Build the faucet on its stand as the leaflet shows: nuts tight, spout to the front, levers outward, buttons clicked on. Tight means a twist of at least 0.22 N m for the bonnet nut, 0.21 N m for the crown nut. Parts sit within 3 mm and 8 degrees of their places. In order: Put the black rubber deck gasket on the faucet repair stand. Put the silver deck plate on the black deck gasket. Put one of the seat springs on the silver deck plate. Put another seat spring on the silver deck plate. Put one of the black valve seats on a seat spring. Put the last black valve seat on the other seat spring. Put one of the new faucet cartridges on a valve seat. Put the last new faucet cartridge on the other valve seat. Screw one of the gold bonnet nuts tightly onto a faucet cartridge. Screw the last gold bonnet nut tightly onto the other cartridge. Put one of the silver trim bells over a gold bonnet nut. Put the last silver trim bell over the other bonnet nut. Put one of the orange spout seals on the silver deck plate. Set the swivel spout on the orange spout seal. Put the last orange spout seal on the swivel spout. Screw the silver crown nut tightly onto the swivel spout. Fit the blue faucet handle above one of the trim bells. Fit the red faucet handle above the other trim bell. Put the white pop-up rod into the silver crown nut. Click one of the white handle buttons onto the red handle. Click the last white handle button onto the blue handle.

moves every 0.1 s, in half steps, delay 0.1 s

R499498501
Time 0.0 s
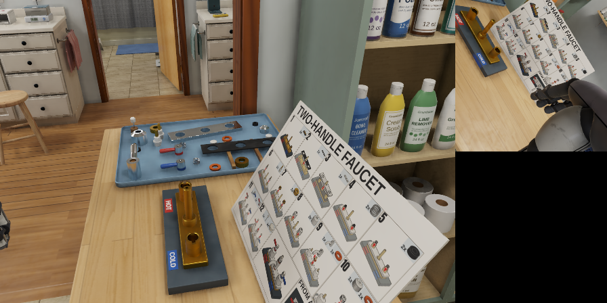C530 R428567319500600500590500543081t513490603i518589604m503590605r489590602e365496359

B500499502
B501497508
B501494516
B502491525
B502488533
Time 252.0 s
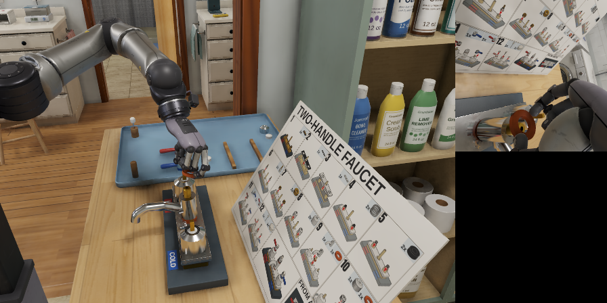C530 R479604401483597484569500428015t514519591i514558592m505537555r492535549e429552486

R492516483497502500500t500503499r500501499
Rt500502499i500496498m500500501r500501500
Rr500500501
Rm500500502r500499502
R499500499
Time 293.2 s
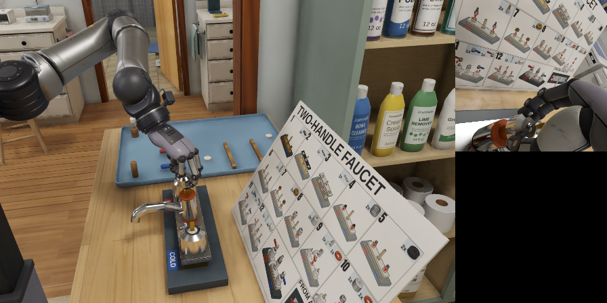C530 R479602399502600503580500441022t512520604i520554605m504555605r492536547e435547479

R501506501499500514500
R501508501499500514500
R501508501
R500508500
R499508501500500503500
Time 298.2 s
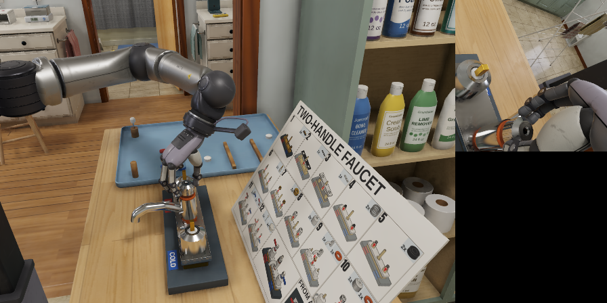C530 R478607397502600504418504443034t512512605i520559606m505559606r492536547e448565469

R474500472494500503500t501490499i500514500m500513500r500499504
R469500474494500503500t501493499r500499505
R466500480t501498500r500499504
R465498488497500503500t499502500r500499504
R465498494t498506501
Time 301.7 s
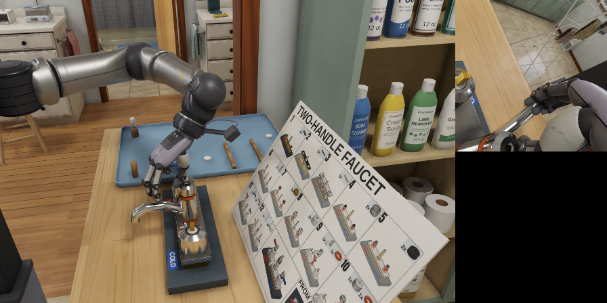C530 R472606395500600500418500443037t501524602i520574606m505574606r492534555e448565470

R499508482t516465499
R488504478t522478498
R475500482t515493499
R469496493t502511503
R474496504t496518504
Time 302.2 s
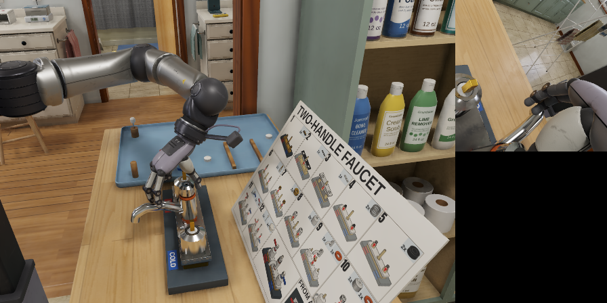C530 R472608392500600501418500442076t520485601i520574606m505574606r492534555e448565470

R481498512t494522503
R485500516t492524502
R489500521t490524501
R496500525t485521500
R507500529t483516500
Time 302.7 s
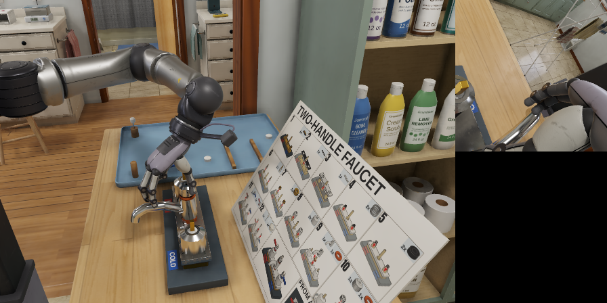C530 R471607393500600500417500444055t529506603i520574606m505574606r492534555e447565471

R517502528t480507500
R524502521t481496501
R525504513t481488501
R524504505t486480501
Rt492475502
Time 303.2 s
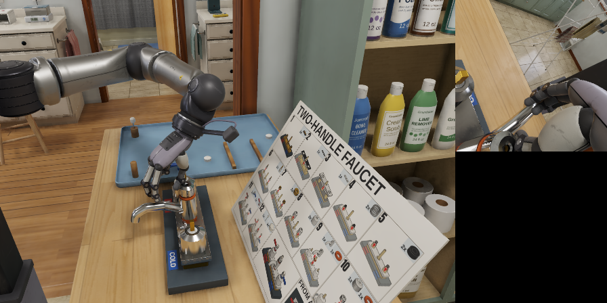C530 R473607396500600500418500443034t503527601i520574606m505574606r492534555e447565471

R511504501t498475501
Rt505481501
Rt511493501
Rt513502502
Rt510505502
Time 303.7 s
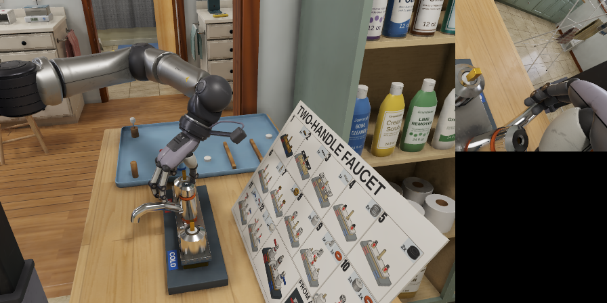C530 R475608396500600500418500442062t505499603i520574606m505574606r492534555e447565471

Rt506505501
R500498497500498500500t505506501
R499498493500494500500
R498498486500488500500t503506501
R495498480500484500500t503507500
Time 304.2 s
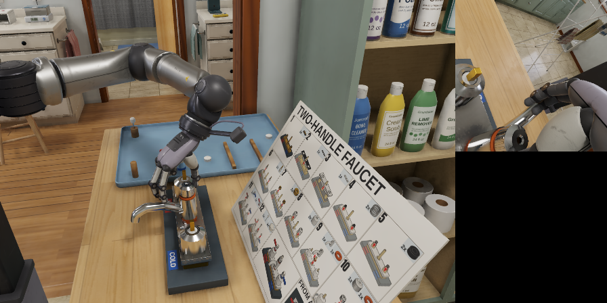C530 R475608396500600500419500441059t512502604i520574606m505574606r492534555e447565471

R490498474500480500500t503508500
R484498471500478500500t503509500
R480498472499478499500t502512501
R474498475499478499500t499513500
R472496485500478500500t495515500
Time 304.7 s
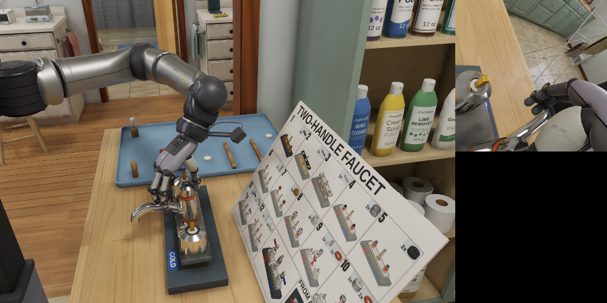C530 R475608392500600500428500431062t520499604i520574606m505574606r492534555e447565471

R475498493500476500500t493515500
R481498506500476500500t491511500
R492500515500476500500t489504500
R503500521500476500500t491498500
R512502522500476500500t492493500
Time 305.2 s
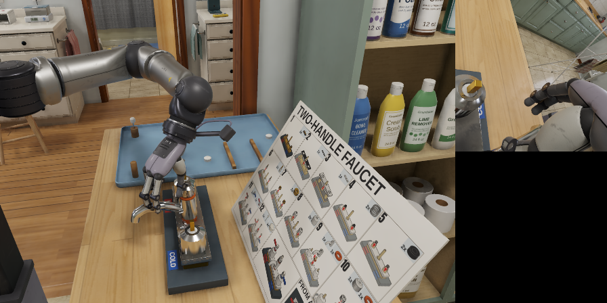C530 R471608391500600501439501420042t512519604i520574606m505574606r492534555e444564474

R517502522500476500500t495490501
R523502522500476500500t498486501
R526502520500476500500t502483501
R529502514500476500500t506482501
R525502501500478500500t509484500
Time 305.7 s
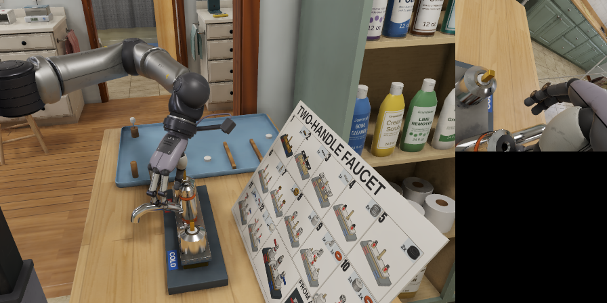C530 R474608394500600501451501413051t503510604i520574606m505574606r492534555e441564477

R522500491499478499500t511490500
R512498481499478499500t508496500
R508498476499478499500t502504500
R503498473500478500500t499507501
R501498472500480500500t498509501
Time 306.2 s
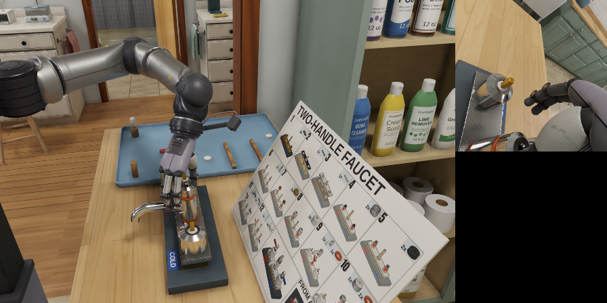C530 R479608392500600500466500406064t515497604i520574606m505574606r492534555e442563477

R493498471500482500500t497511501
R487498474500482500500t497513501
R481498476500482500500t495516500
R477498483500482500500t492517500e499502501
R478498493500480500500t489515500e491502511
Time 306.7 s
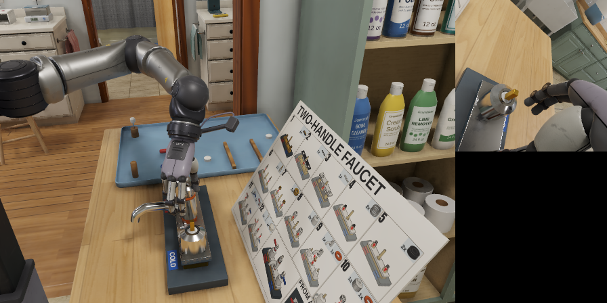C530 R479608388500600501476501403059t522502604i520574606m505574606r492534555e443561476

R477498505499480501500t488510499e485498516
R487498515500480500500t488503499
R495500521500480500500t493498499
R499500523500480500500t496495500
R502500526500480500500t499492501
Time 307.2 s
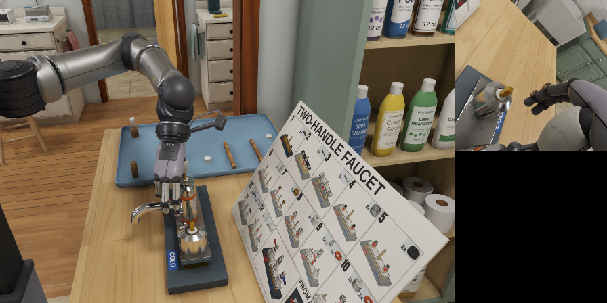C530 R476608389500600501488501401044t507517603i520574606m505574606r492534555e440560478

R504500529500482500500t502489501
R511500530500482500500t504487501
R516500526499482499500t507487501
R520500519499482499500t509489501
R521500511500482500500t510494501
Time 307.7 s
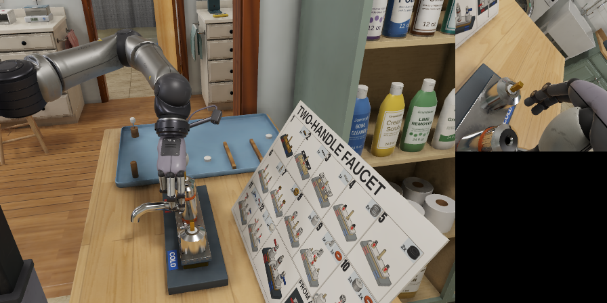C530 R477608394500600500501500400058t507504604i520574606m505574606r492534555e437559481

R520500504500482500500t507498500
R517498495500482500500t502503500
R517498489500482500500t499505500
R516498482500482500500
R515498478500482500500t498505500
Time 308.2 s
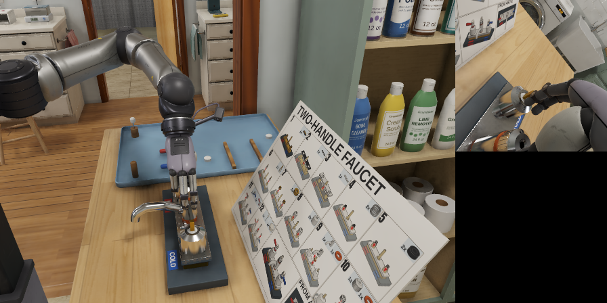C530 R481608394500600500513500401060t514501604i520574606m505574606r492534555e438557480

R511498474500482500500
R506498471499482499500t499509501
R500498470499482499500t497510501
R493498471499482499500t495512501
R486498475500482500500t492512500
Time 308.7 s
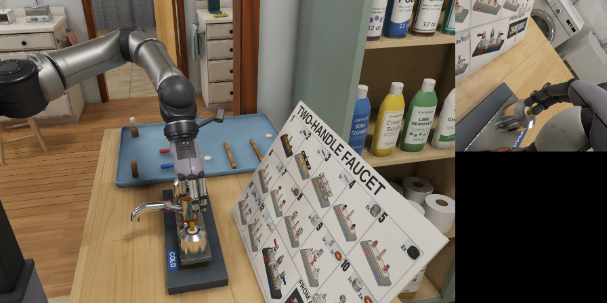C530 R484608391500600500525500403061t519501604i520574606m505574606r492534555e441555477

R480498478500482500500t490510500
R467498487500478500500t487506499
R459498499500474500500t487501499
R464498522500472500500t494496499
R473500538500472500500t502494500
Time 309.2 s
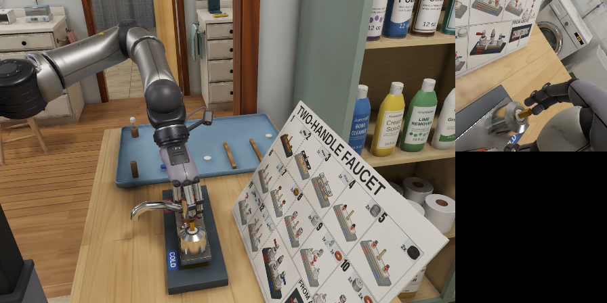C530 R480608387500600500538500407049t508513604i520574606m505574606r492534555e440551476

R489500548500474500500t505493501
R502498547500476500500
R512498540500480500500
R516498529500484500500t501499500e487502512
hold
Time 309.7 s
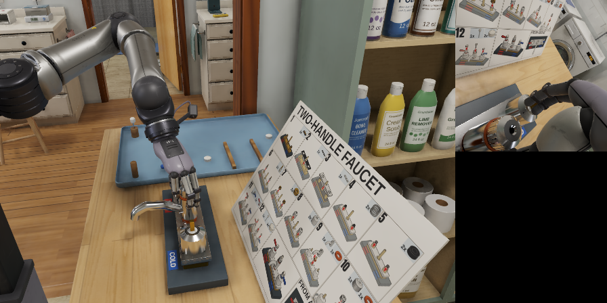C530 R479608395500600500552500415056t512505605i520574606m505574606r492534555e435549481

R505498509
R501498504
hold
hold
hold
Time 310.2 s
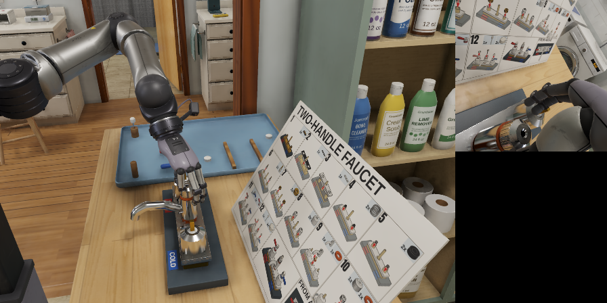C530 R481608397500600500555500416056t512505605i520574606m505574606r492534555e435549481

R492500510t500507500i500493500m500491500
R488502516t500511500i500489500m500488500
Rm500488500
R491502511500502500500t500510500i500488500m500487500
Rt500510500i500486500m500487500
Rt500510500i499487500m500491500
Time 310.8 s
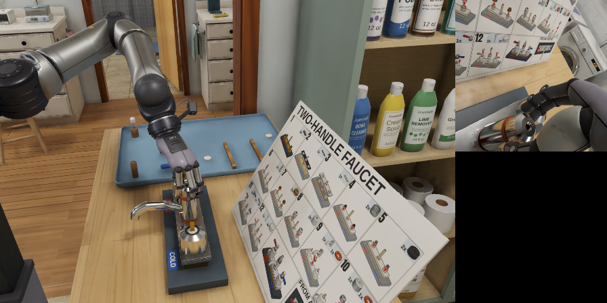C530 R479609399500600500554500416029t512517605i520560606m505558606r492534555e432549483

R499500501500502500500t500511500m500500499
R497500503t502516495i498491497m500490495r500500499
R497500503500502500500t504532486i497483493m500482491r500500498
Rt506542475i496476488m499475486
R497498500500502500500t506541477m499475487r500500497
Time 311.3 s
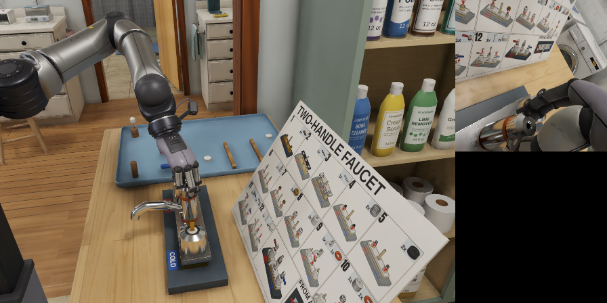C530 R479609399500600500553500415021t512521605i521555606m506556606r492534554e432549483

Rt505538480i496479490m498478489
R496498501500502500500t504532486i497483493m499481492r500500498
Rt504530487m500482492r500500498
R496498501t505534484i498481492m499480490r500500498
R497498500500504500500t505532486i497482493m500481491r500500498
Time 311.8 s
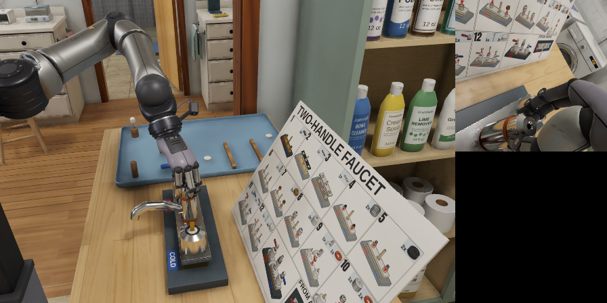C530 R479609399500600500552500415021t512522604i521554605m505556606r492534551e432549483

R499498501500514500500t505536483i496480492m498479490r500500498
R497498503500526500500t506540479i496479491m498478489r500501498
R497498500500540500500t505534484i496482493m501481491
R496498501500552500500t504530487i497483494m503484493r500501499
R496498501500556500500r500501499
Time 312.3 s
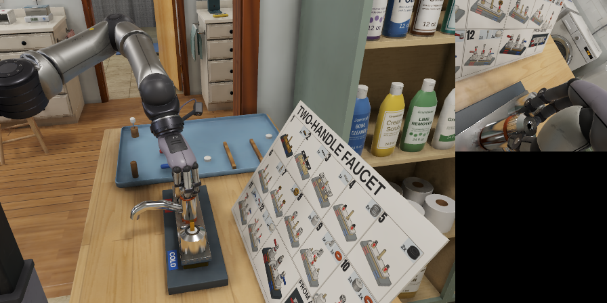C530 R479609399500600500540500408021t512521604i521554606m504555606r492535548e432552484

R499498501500554500500t505534484i496481492m499481490
R499498501500540500500t506537481i496479491m499479489r500501499
Rt507541478i495477490m499477488
Rm498476487
Ri492480491
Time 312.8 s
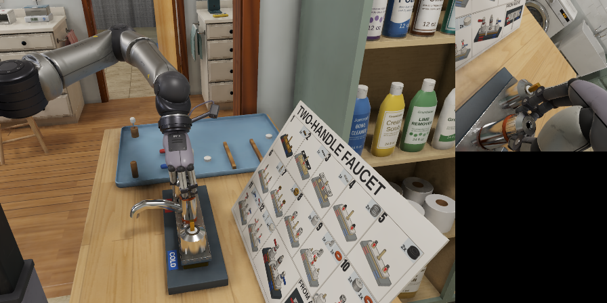C530 R479609399500600500513500401019t511522604i526551605m505556606r492536547e433557484

Rt508535483i491486493m500479489
Rt508530487i491489495m500481491
hold
R494496500501502499500t505531486i494485494
R494496500500512500500t503534483i494481492m504480490
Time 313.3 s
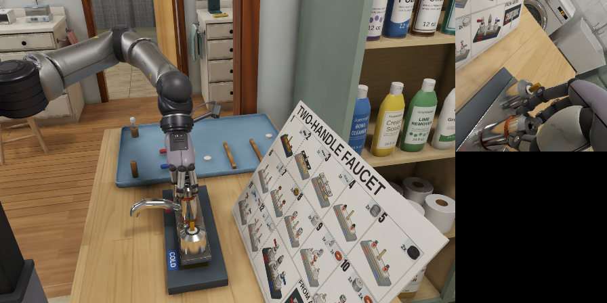C530 R479609399500600500513500401018t515523604i522553605m501555606r492536547e433557484

R496498501500524500500t503538480i494478490m503478488
R494498500500536500500t503539478i494476489m503477487
R494496500500544500500t503538479m504477487
R494498500500548500500t502536481i495478490m502478488
R497498500500550500500t502537480i493478490m500477488
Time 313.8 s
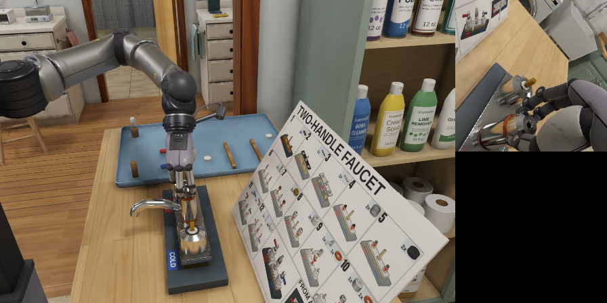C530 R479609399500600500495500400019t515523604i524553605m504556606r492536547e435561483

R497498500500546500500t502534483i493480491m500479489
R494498500501542499500t503537480i495478490m501476487
R491496502501530499500t503539479i498477490
Ri498478490
R493496504500508500500t503540478
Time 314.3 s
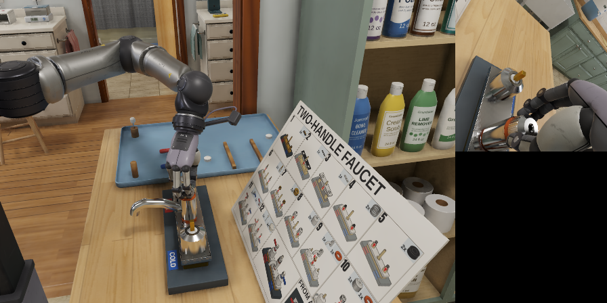C530 R480609399500600500468500405019t514522604i521552605m506556606r492536547e438563481

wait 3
Rt502531487i496484494m498481492
Rt500512497i499495498m499493498
R493498504501502501500t500499500i500501500m500501500
Rt500498500i501502500m501502500
Rt500497500i500503500m501503500
